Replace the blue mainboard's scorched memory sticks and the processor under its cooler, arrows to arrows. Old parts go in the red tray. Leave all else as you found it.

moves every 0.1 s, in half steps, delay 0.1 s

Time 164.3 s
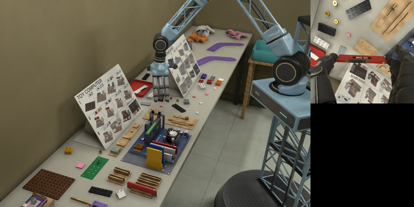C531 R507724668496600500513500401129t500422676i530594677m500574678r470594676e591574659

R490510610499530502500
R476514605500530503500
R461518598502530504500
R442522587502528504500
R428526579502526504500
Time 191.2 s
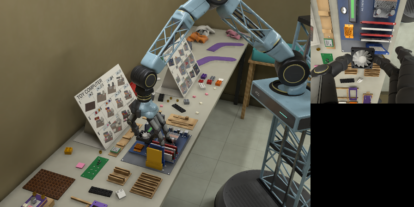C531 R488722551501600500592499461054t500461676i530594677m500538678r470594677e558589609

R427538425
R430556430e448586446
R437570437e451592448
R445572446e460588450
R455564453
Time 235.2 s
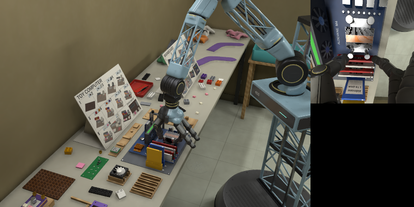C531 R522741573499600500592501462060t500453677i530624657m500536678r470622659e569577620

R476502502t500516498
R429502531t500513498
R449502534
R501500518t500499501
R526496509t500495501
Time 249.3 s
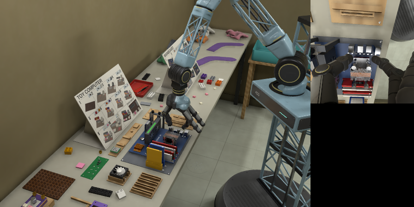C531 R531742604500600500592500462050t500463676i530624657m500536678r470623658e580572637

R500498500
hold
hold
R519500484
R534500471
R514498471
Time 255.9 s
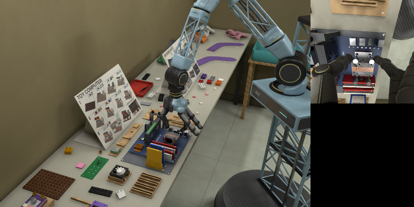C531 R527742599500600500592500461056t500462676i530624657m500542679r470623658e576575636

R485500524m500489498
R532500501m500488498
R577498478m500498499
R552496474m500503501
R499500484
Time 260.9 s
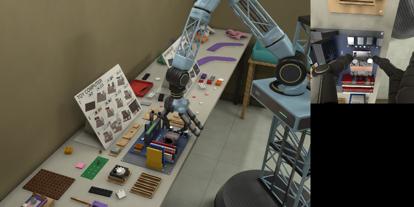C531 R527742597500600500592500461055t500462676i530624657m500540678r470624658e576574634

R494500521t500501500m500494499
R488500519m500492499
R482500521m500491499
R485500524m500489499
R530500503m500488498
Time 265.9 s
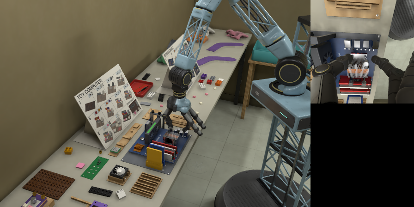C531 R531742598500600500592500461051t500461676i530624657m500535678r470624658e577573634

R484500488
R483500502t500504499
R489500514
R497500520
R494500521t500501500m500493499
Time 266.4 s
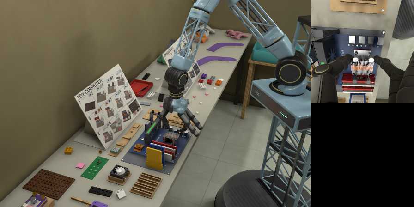C531 R527742598500600500592500461056t500462676i530624657m500541679r470624658e576575636

R490500520t500499500m500492498
R483500522t500499500m500493499
R489500522m500494499
R537500501m500497500
R578500479m500501500
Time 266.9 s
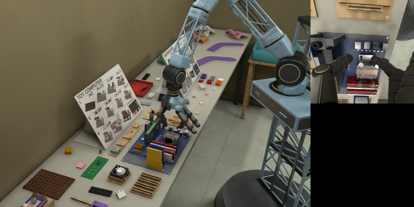C531 R526742603500600500592500461048t500462676i530624657m500533678r470624658e578574638

R552498474
R499498482
R475502494
R478500493m500501500
R482498484
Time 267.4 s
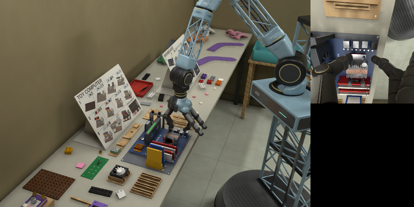C531 R532742599500600500592500461049t500463675i530624657m500534678r470624658e578573634

R483500480
R480500487
R482502501t500503500
R489502514
R498500519
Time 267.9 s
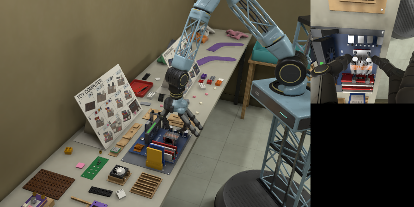C531 R528742597500600500592500461052t500461676i530624657m500536678r470624658e576574634

R497500518m500497500
R490500517
R483500522m500496500
R486500525
R516500515
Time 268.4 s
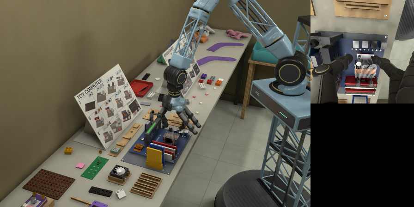C531 R525742603500600500592500461050t500462676i530624657m500536678r470624658e577576639

R546500505m500500501
R540498500m500501500
hold
hold
hold
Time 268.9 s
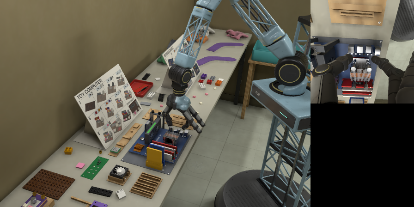C531 R531742604500600500592500461050t500463676i530624657m500535678r470624658e579573637

hold
hold
hold
hold
hold
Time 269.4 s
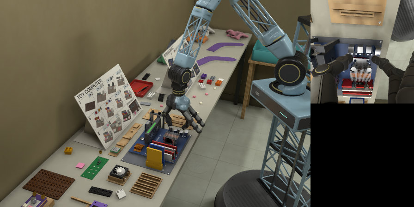C531 R531742604500600500592500461050t500463676i530624657m500535678r470624658e579573638

hold
hold
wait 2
R500494500t500503500m500497500r500501499
R500486500t500507500m500493500
R500478500t500510500m500490500
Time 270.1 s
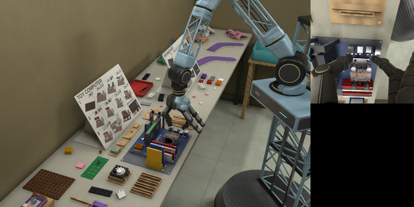C531 R531741604500600500592500461047t500464676i530624657m500534678r470623658e580572638

R501474498500504500500t500511500m500490500
R503478492500518500500t500508498i500499501m500488497r500500499
R505484484500534500500t500501500i500500499m500499500r500502498
R506488479500542500500t500501501m500499501
R506490479500544500500t500508498i500499500m500489497r500503497
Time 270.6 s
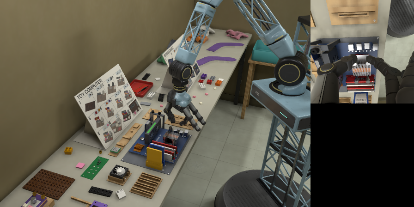C531 R532735602500600500584500446025t500474675i530623659m500522677r470621661e584568633

R506494479500544500500t500520492i500498501m500470487r500499501
R504498481500544500500t500501500i500505496m500499500r500504497
R504500481500544500500t500494503i500509492m500513505
R504500481500540500500i500509492
R504506488500524500500i500505496r500503497
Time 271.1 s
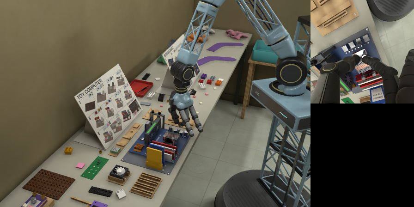C531 R533734596500600500555500416015t500479675i530622659m500517677r470622659e584565624

R502514497r500503497
Ri500501499
R500504500t500499500r500504496
R501500498500500500500
R500500500
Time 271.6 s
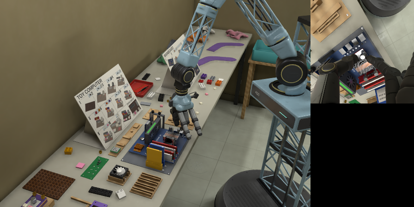C531 R534736595500600500549500413022t500476676i530625657m500522678r470622659e582566623

R498502499
R498510499
R498518499
R497522498
R497520498
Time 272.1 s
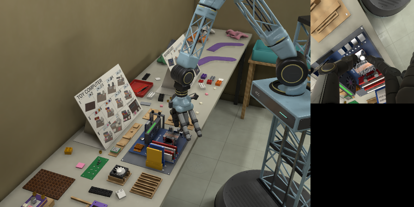C531 R533739595500600500549500413023t500476676i530625657m500522678r470622659e581567622

R498512499
R500504500
hold
hold
Rt500502500m500499500r500503498
Rt500506500m500495500
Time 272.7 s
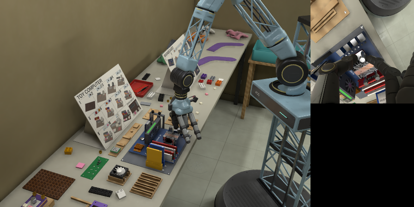C531 R533741595500600500549500413023t500476676i530625657m500522678r470622659e578569621

hold
Rt500506500m500495500
Rt500506500m500495500
Rt500502499m500497499
Rt500504498i500497503m500492497r500496503
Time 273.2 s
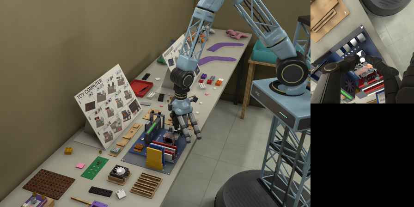C531 R533741595500600500549500413012t500482677i530625657m500517679r470625657e578569621

Rt500508496i500493506m500486494r500493506
Rt500509496i500492506m500485494r500492506
Rt500510496i500492506m500485494r500492506
R500498500i500492506r500492506
Ri500492505r500492505
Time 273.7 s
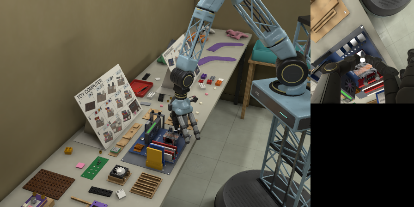C531 R533741595500600500549500413010t500483676i530616664m500516678r470615664e578569621

R500500500500494500500i500492505r500492505
R500502500500468500500i500492505r500492505
R500500500500438500500i500492505r500492505
R499500502500422500500t500509497i500492505r500492504
R500500500500418500500i500493504r500491504
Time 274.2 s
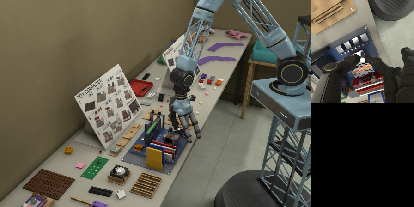C531 R533741595500600500574500432010t500483675i530603672m500516678r470602672e578571627

R500500500500420500500
R500498500500426500500
R500496500498454499500
R500496500
R500496500
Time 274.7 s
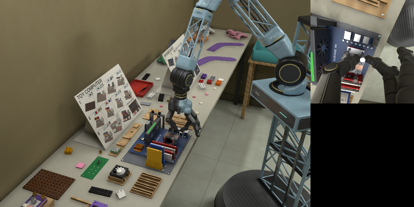C531 R533741595500600500599500485010t500483676i530598675m500516678r470595675e578573636

R501496498
hold
hold
hold
R500494500
R500490500t500508497i500499500m500487495r500499501
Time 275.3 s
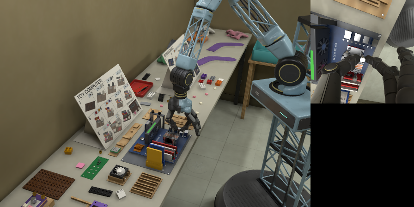C531 R533740595500600500599500484010t500483676i530598676m500516678r470595675e579573636

R500482500
R498478506i500498500
R485474534500502500500t500507497
R471474561500506500500m500488495
R463472579500508500500
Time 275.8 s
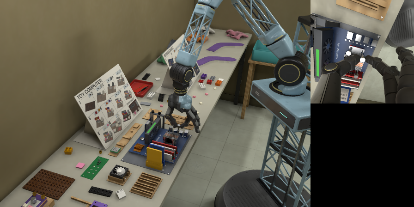C531 R531735599500600500599500483011t500483676i530595676m500516678r470594676e584570641

R459472587500508500500
R458470589500508500500
R458472589500510500500e526506555
R457476590500510500500
R457484590502508501500
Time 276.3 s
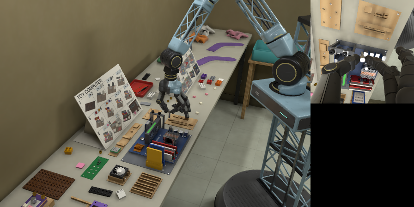C531 R520727623501600500597499475011t500483676i530595676m500516678r470594676e591572656

R457502590502508501500
R458522589502510501500
R458536589500510500500
R461540585500508500500
R462540584502508501500
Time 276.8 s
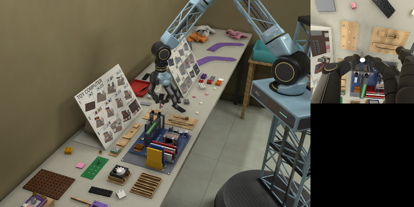C531 R510730645501600500595499468011t500483676i530595676m500516678r470594676e589580665

R460540583502508501500
R462536577502508501500
R471532566500506503500
R482524537
R494518511
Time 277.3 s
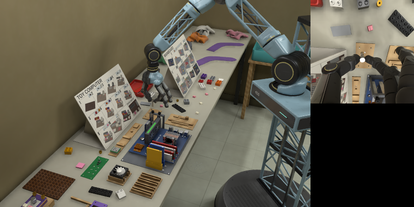C531 R499741667501600499592499461011t500483676i530595676m500516678r470594676e584594676

R498510499
hold
hold
hold
hold
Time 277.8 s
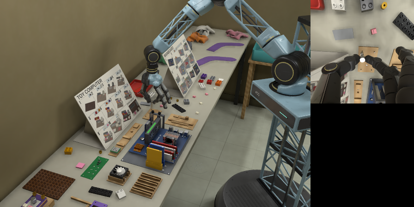C531 R499743668500600500592500461011t500483676i530595676m500516678r470594676e584595676

R500504500502500497500
R500510500502500494500
R498512499
R500510500
R501510498
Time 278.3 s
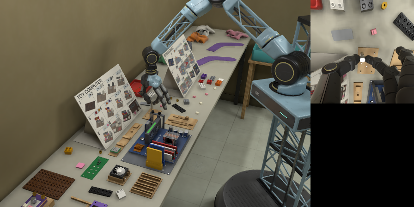C531 R499745668503600500592498461011t500483676i530595676m500516678r470594676e581597676

R500510497
R500510500
hold
hold
Rt500506498m500489496
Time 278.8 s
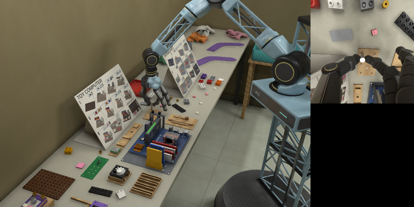C531 R499747668503600501592498461011t500483676i530595676m500516678r470594676e581598676

Rt500503499m500495498
Rt500499500m500501500
hold
Rt500499500
R501498498t500499500m500501500
R501492498t500498500m500502500
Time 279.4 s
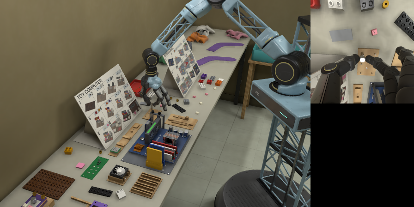C531 R499747668503600501592498461014t500481676i530595676m500518678r470594676e581598676

R500486500t500496500m500504500
R500478500t500496500i500505498m500503500r500506497
R502472494498502499500i500515492r500516491
R508466466500508500500t500498500i500517491r500517491
R518466436500514500500i500516490r500516490
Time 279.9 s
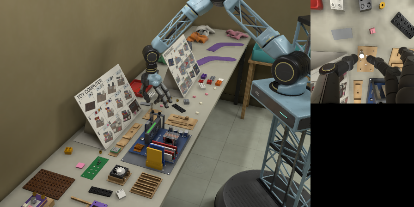C531 R500740665503600500591498459022t500477676i530608669m500522678r470608669e583593674

R525464414500518500500i500514490r500514490e507452458
R527462408500520500500i500512491r500512491
R528462406500520500500
R528462403500520500500i500504497r500504497
R527464405500522500500
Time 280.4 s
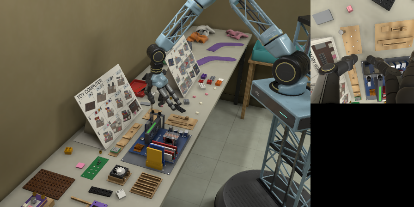C531 R507731640502600500582499443023t500476676i530624657m500522678r470624658e585579659

R527466405500522500500
R528478400500520500500i500501499r500501499
R530490400498520499500
R530504400498522499500i500502498r500502498
R529514402500522500500
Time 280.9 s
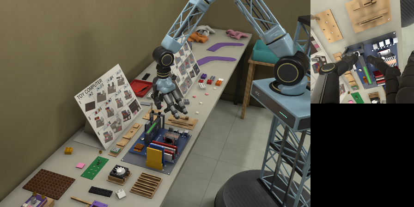C531 R514726616501600500570499429023t500476676i530623658m500522678r470623659e585571645

R529520399500522500500
R528520400500520500500
R529522402499520502500
R528522403500520500500
R526520409500520500500
